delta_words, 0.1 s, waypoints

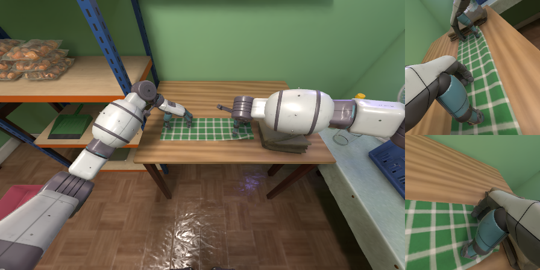R 201 592 522, -1 100 -1, 57 2 82, 85, tips 22 6 154, 30 111 155, 6 113 155. L -130 585 530, 0 100 0, -98 0 -22, 84, tips 21 -6 153, 30 -110 155, 6 -110 154. Base. Head 0 52. Camera 1385, 0 78 62, 100 0 0

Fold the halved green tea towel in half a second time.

R right 0 tipaway 1 close 3t500501500i500499500m500498500 L left 1 down 2 tipaway 0 open 1t500500500i500500500m500501500 B500500500 E495498
